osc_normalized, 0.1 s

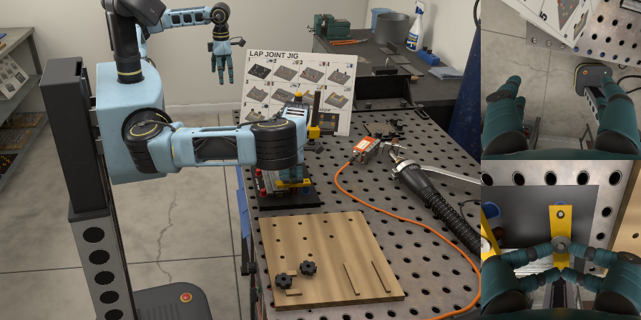R 451 -113 59, -5 1 -100, -18 -98 0, 16, tips 19 -16 109, 19 17 109, -19 8 105, -19 -8 105. L 387 418 207, 0 0 -100, 0 -100 0, 112, tips 19 66 131, 19 -66 131, -19 -66 131, -19 66 131. Base. Camera 47 -1071 777, 22 82 -53, 96 -27 -1

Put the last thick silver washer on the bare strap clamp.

[0.000, 0.000, 0.000, 0.000, 0.000, 0.000, 0.97, 0.000, 0.000, 0.000, 0.000, 0.000, 0.000, 0.000, 0.000, 0.000, 0.000, 0.000, 0.000, 0.000, 0.000, 0.000, 0.000, 0.000, 0.000, -1.00, 0.000, 0.000, 0.000, 0.000, 0.000, 0.000, 0.000, 0.000, 0.000, 0.000, 0.000, 0.000, 0.000, 0.000, 0.000]
